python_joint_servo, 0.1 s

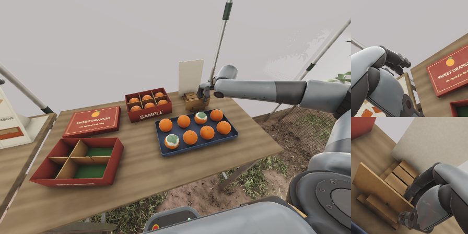R joints 71 83 -82 109 67 -42 44, 638 -286 70, 0 0 -100, 98 19 0, 19, tips 17 29 124, 25 64 125, 6 64 125, -14 65 121. L joints 66 126 -47 104 -69 69 -164, 460 411 339, 1 0 -100, -98 -17 -1, 96, tips 17 13 122, 29 -106 123, 6 -107 125, -18 -107 121. Torso joints 600. Base. Head -12 47. Camera 128 -16 505, 67 -14 -73, -20 -98 0
right.servo_j([1.246, 1.446, -1.434, 1.895, 1.167, -0.734, 0.767])
right.gripper.move(0.019)
right.move_thumb(0.017, 0.029, 0.124)
right.move_index(0.025, 0.064, 0.125)
right.move_middle(0.006, 0.064, 0.125)
right.move_ring(-0.014, 0.065, 0.121)
left.servo_j([1.144, 2.205, -0.828, 1.821, -1.201, 1.212, -2.870])
left.gripper.move(0.096)
left.move_thumb(0.017, 0.013, 0.122)
left.move_index(0.029, -0.106, 0.123)
left.move_middle(0.006, -0.107, 0.125)
left.move_ring(-0.018, -0.107, 0.121)
torso.move(0.600)
base.move(0.000, 0.000, 0.000)
head.move(-0.202, 0.816)

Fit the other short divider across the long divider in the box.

right.gripper.move(0.007)
right.move_thumb(0.017, 0.036, 0.124)
right.move_index(0.025, 0.059, 0.125)
right.move_middle(0.006, 0.059, 0.125)
right.move_ring(-0.013, 0.059, 0.121)
